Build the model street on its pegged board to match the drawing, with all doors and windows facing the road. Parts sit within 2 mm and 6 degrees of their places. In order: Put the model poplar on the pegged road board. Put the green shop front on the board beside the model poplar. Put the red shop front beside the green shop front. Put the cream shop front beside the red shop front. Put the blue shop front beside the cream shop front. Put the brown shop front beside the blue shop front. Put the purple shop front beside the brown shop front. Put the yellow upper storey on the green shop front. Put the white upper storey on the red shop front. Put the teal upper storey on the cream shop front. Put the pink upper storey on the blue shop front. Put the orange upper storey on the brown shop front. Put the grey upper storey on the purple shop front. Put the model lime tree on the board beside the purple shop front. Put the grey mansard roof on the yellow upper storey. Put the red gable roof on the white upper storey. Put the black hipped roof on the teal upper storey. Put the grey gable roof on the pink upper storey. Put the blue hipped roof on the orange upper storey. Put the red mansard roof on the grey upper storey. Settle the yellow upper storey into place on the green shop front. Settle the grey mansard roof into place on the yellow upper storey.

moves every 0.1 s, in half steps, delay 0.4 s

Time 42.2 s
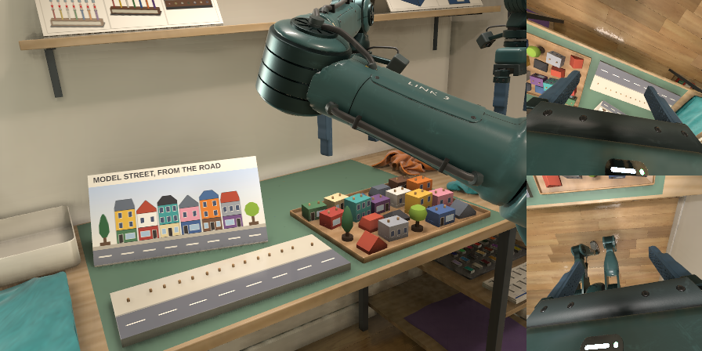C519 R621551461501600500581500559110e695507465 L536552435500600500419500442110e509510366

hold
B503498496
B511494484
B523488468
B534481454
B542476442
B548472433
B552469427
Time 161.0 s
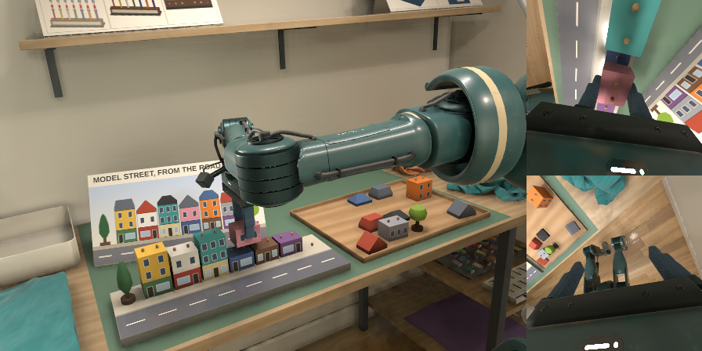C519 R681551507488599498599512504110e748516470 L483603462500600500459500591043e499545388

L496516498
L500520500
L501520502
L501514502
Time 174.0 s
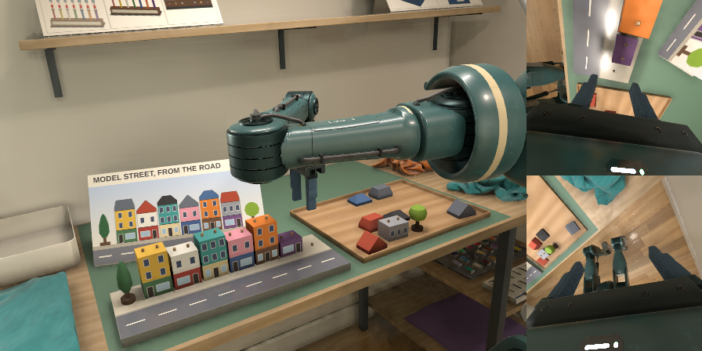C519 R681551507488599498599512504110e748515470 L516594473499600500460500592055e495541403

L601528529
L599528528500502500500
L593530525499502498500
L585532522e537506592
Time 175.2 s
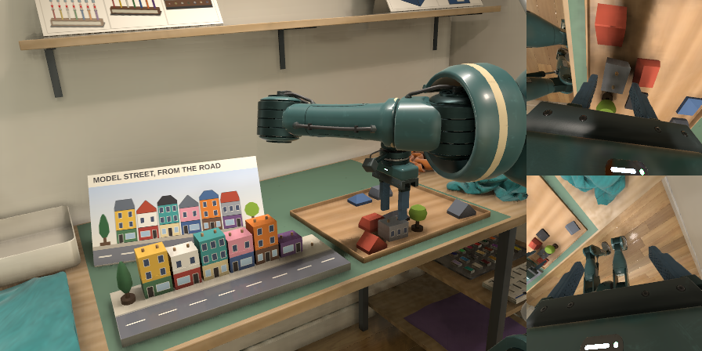C519 R681551507488599498599512504110e748515470 L571611488500600500464500593055e505541455

L500534503500498500500
L500538500
L500534500
L500524500
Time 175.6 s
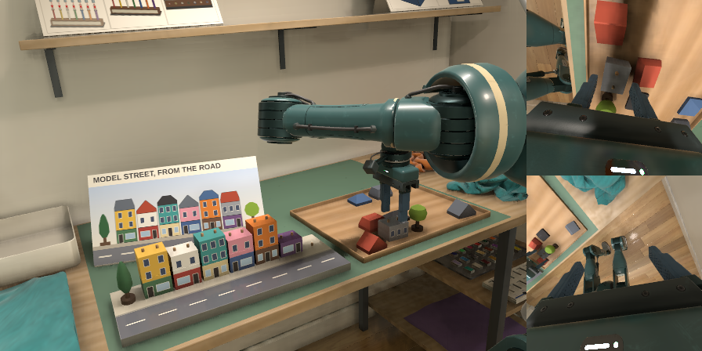C519 R681551507488599498599512504110e748515470 L571612488500600500464500593055e505542455

L500512500
hold
hold
L499500498500500500460
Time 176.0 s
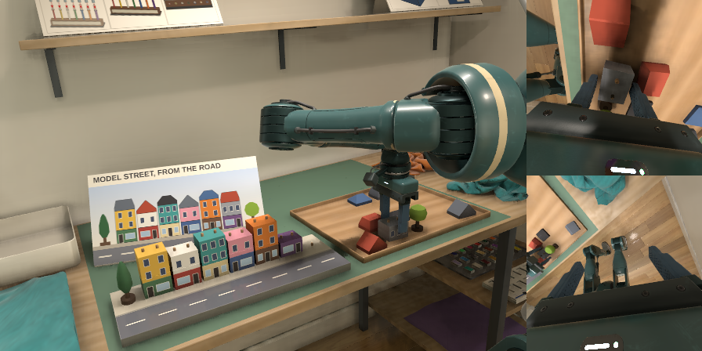C519 R681551507488599498599512504110e748515470 L571619489500600500463500593055e506545456

L499500498500500500460
L500500500500500500460
L500500500500500500460
L500500500500500500490
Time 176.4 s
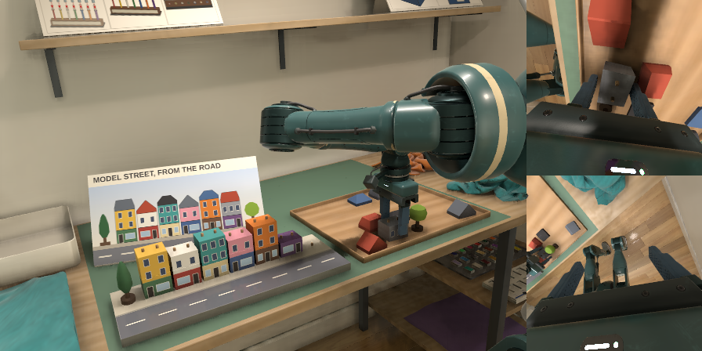C519 R681551507488599498599512504110e748515470 L571620489500600500463500593055e506546456

L500500500500500500490
L500500500500500500490
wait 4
L500476500
L497452500
L479432497
L455428491499498498500
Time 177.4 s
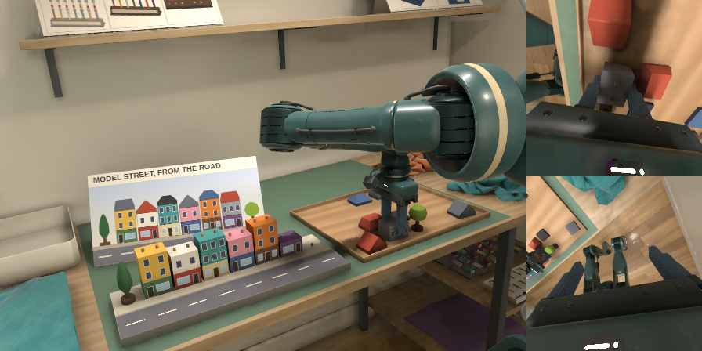C519 R681551507488599498599512504110e748515470 L571620488500600500463500593043e506546456

L429438485499496498500
L409460481
L399476479498498501500
L398482477500496503500
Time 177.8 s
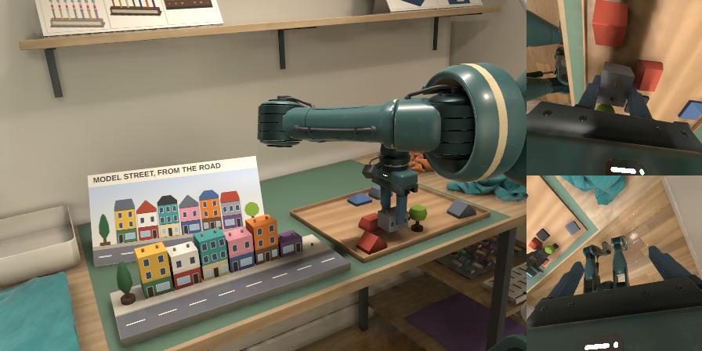C519 R681551507488599498599512504110e748515470 L570612488500600500463500593043e504543453

L397484478
L397484478500496500500
L397486478
L398488477
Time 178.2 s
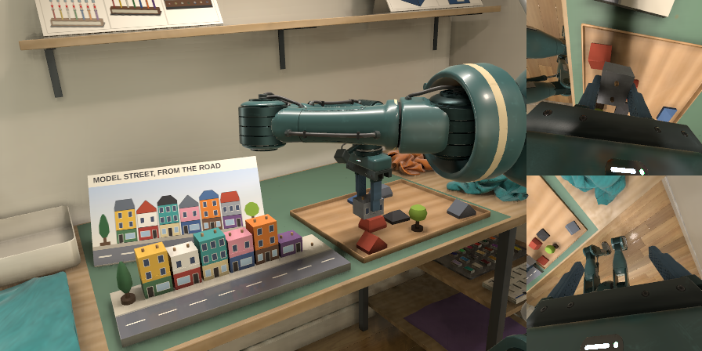C519 R681551507488599498599512504110e748515470 L552602485501600500462500592043e496539435

L404498475500498503500
L410508475
L432520480500498500500
L454526484
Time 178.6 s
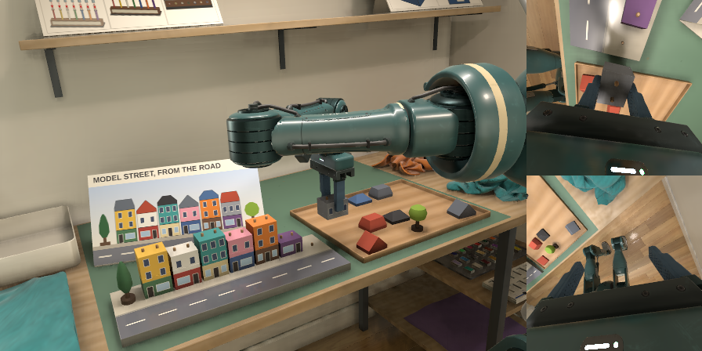C519 R681551507488599498599512504110e748515470 L531599480501600500459500591043e494540414

L479518491
hold
L500500500
hold
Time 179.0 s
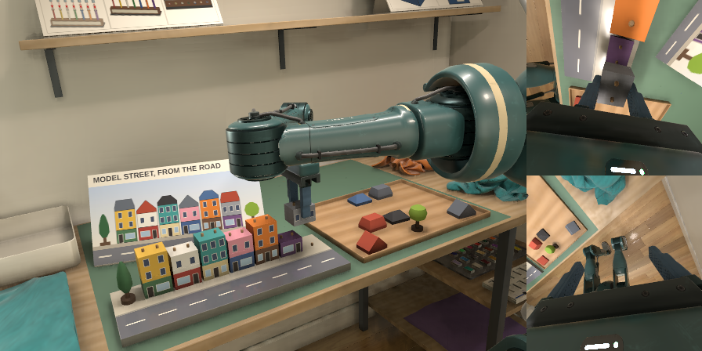C519 R681551507488599498599512504110e748515470 L513600475500600500458500591043e495541402

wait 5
L489502494e503506492
L478504487500500503500e505508485
L477504486e506506482
L484502490e505500488
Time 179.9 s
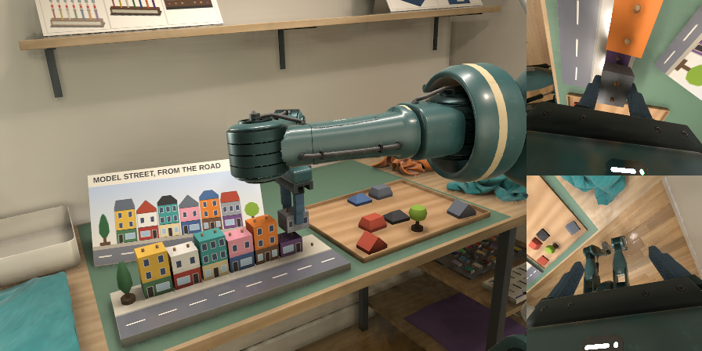C519 R681551507488599498599512504110e748515470 L510603474500600500458500591043e495541401

L490508495e502500493
L497514500500502500500e502500499
L500520500e500502503
L498520501
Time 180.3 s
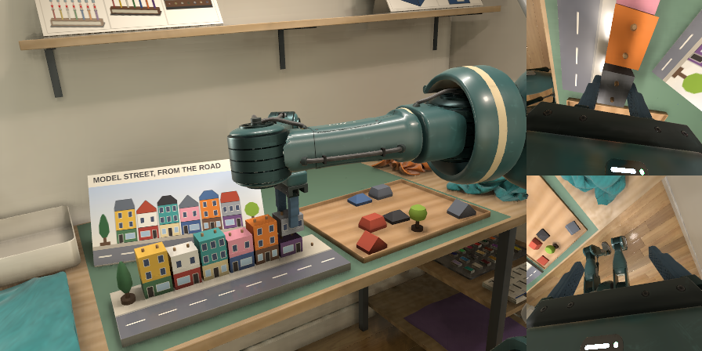C519 R681551507488599498599512504110e748516470 L507603472499600500458500591043e496542398

L500514500
hold
hold
L500504500500500500512
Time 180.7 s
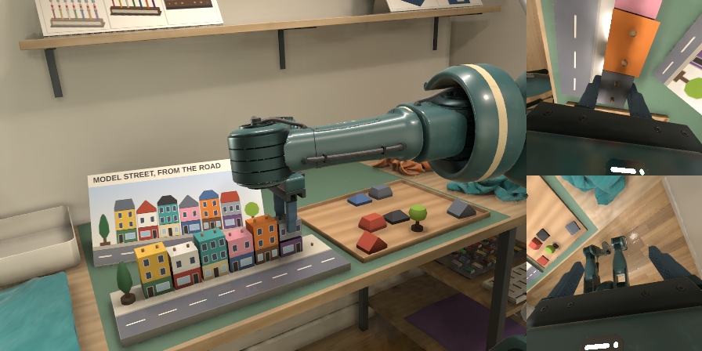C519 R681551507488599498599512504110e748515470 L506606472499600500459500591043e496542398

hold
L500502500
hold
L500494500
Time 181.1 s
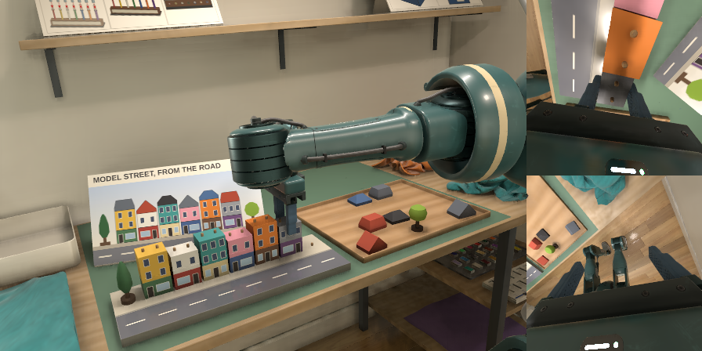C519 R681551507488599498599512504110e748515470 L506607472499600500459500591043e496542398

L500472500
L505448503
L532438509
L561446519
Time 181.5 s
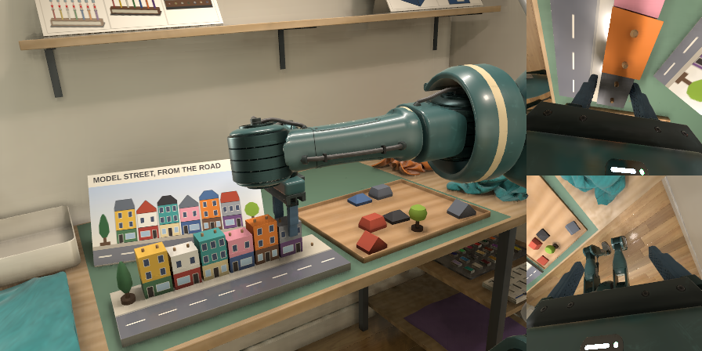C519 R681551507488599498599512504110e748515470 L506608472499600500459500591055e496542398

L588472525
L606496530
L614512531499498498500
L613514532e499490591
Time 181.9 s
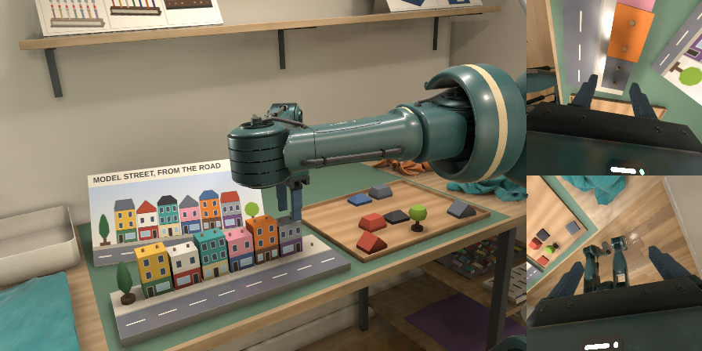C519 R681551507488599498599512504110e748515470 L510598473499600500459499591055e496542398

L615514532e505486604
L615512532e513486613
L613514532e521492616
L613514532e534494619
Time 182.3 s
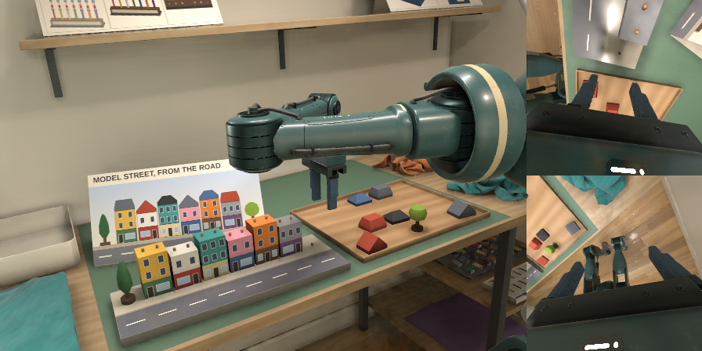C519 R681551507488599498599512504110e748515470 L531597479499600500458500591055e494540411

L611514531e547494618
L611514531502500499500
L610514529
L604518529
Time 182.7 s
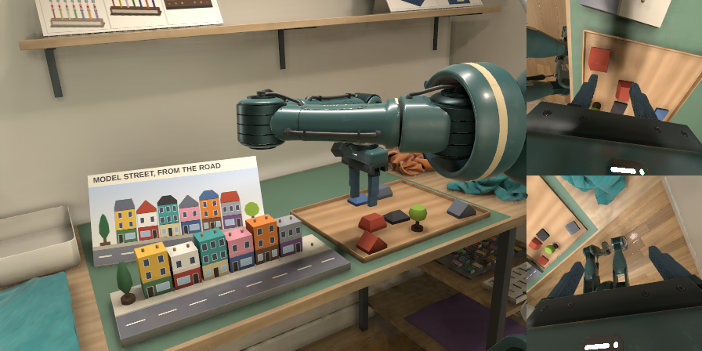C519 R681551507488599498599512504110e748515470 L555599485499600499458500591055e497538435

L581522523
L558520516
L529512509
hold
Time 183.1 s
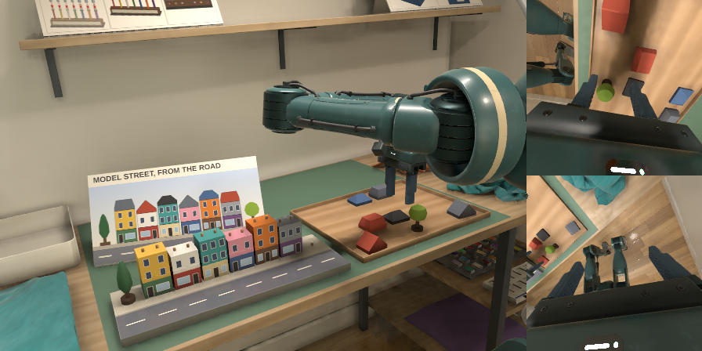C519 R681551508488599498599512504110e748516470 L578603491499600500458500591055e508537459

L500502500
hold
L499502498
L497512500
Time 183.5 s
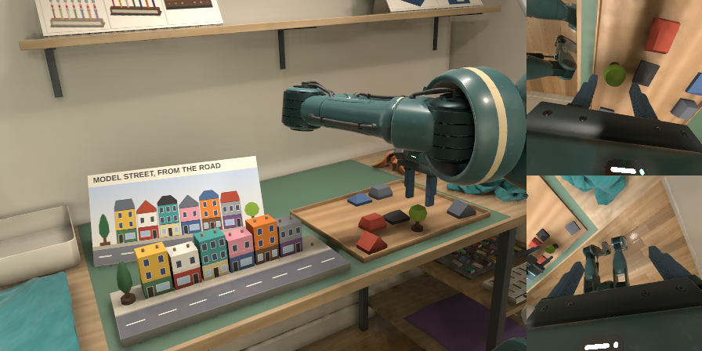C519 R681551508488599498599512504110e748516470 L588606494499600500458500591055e518540471

L496526498
L497538500
L500544500
L500538500
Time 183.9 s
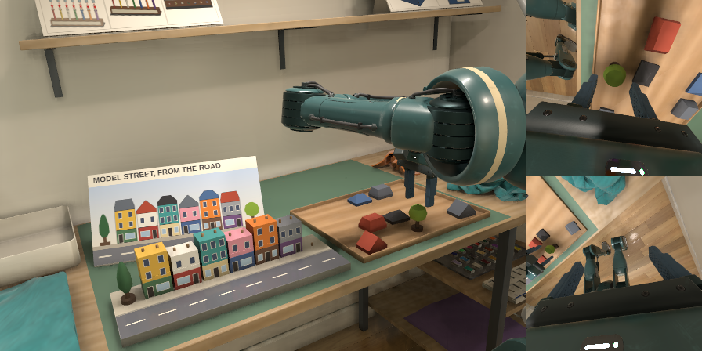C519 R681551507488599498599512504110e748516470 L588606494500600500458500591055e518540471

L500526500
L500514500
hold
hold
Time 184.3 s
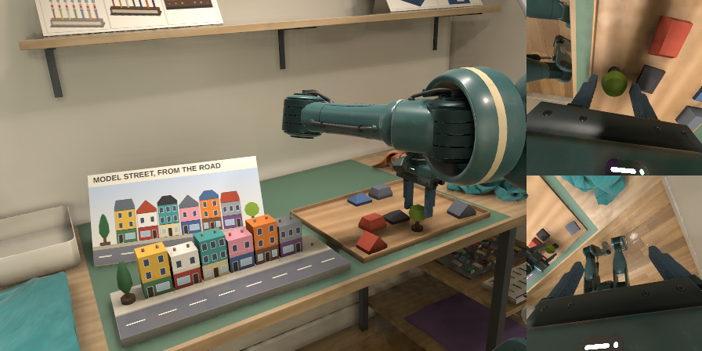C519 R681551507488599498599512504110e748516470 L588614494500600500458500591055e518544471

L500500500500500500460
L499500498500500500460
L500500500500500500460
L500500500500500500490
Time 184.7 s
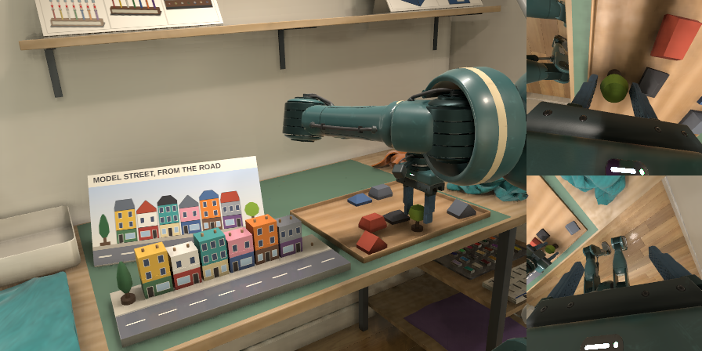C519 R681551507488599498599512504110e748516470 L588617494500600500458500591055e518546471

L500500500500500500490
L500500500500500500490
hold
hold
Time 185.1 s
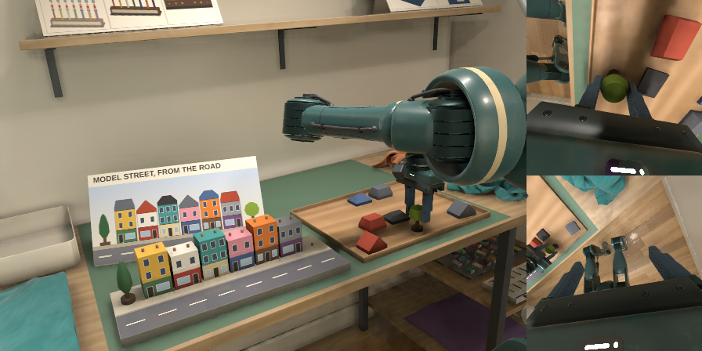C519 R681551507488599498599512504110e748516470 L588617494500600500458500591042e518546471

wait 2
L500474500
L496448498
L474432494
L447432488
L421450482e439470426
L404472477e434482409
L396490474e439496399
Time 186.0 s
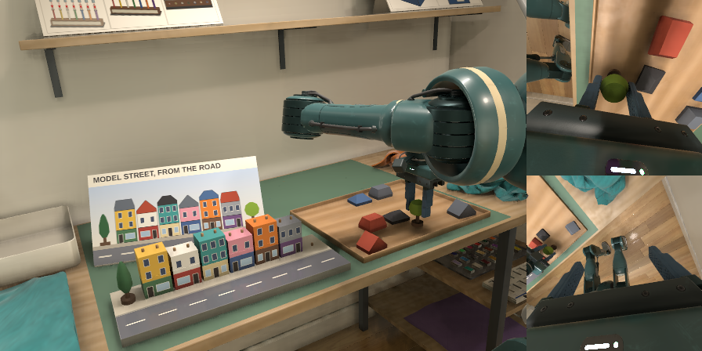C519 R681551508488599498599512504110e748516470 L587612494500600500458500591042e517543470

L393494474
L393496474
L391498475
L394500475
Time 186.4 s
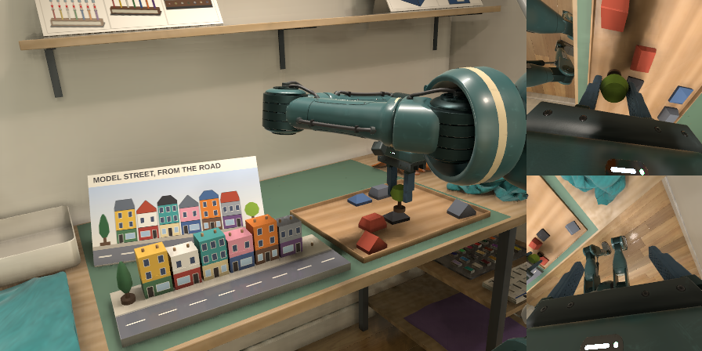C519 R681551507488599498599512504110e748516470 L573601491500600500458500591042e506538456

L394504473
L403516473
L414530474
L438538480
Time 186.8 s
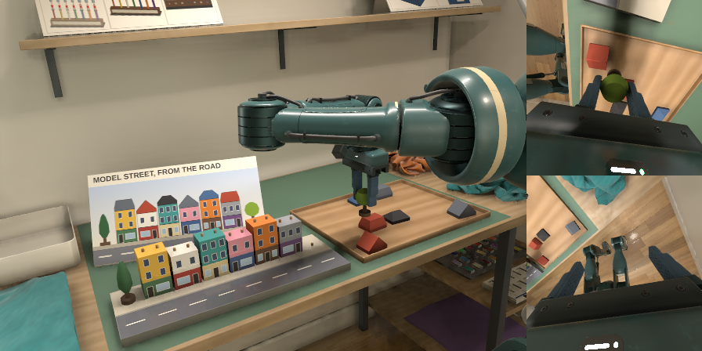C519 R681551507488599498599512504110e748516470 L553600486500600500458500591042e496539433

L460538484
L482524492
L495508497
hold
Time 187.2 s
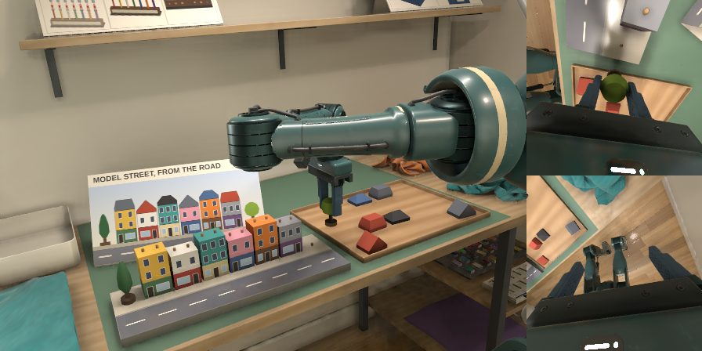C519 R681551507488599498599512504110e748516470 L530603480500600500458500591042e494542415

hold
L489500496
L478502490
L477502488
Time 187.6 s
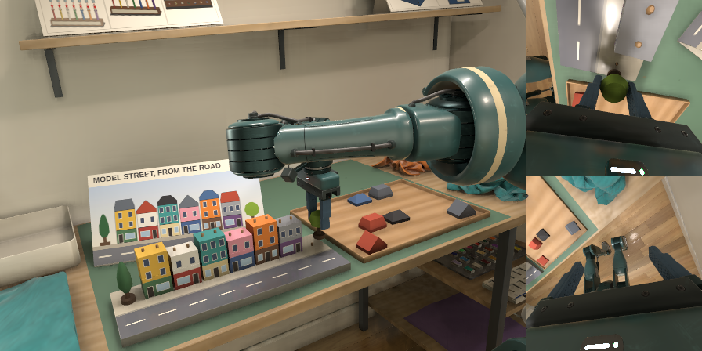C519 R681551507488599498599512504110e748516470 L525609478500600500458500591042e494542410

L482502492
L492508497
L497514500
L500520500
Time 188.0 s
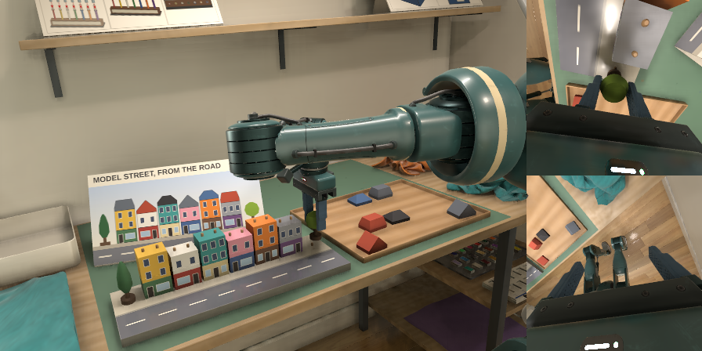C519 R681551507488599498599512504110e748516470 L522609477500600500458500591042e494542408

L500520500
L502514499
hold
hold
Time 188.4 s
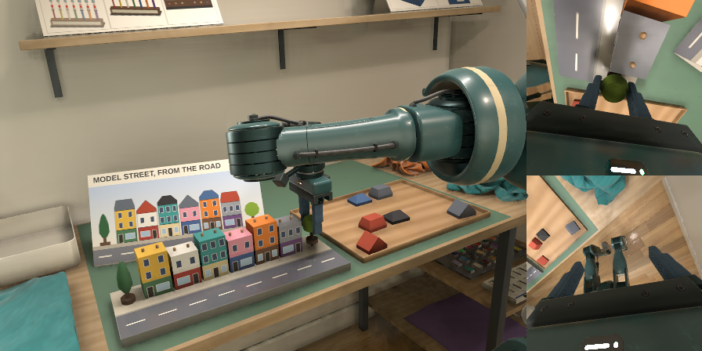C519 R681551507488599498599512504110e748516470 L520611476500600500458500591042e494543407

L500502500500502500513
hold
hold
hold
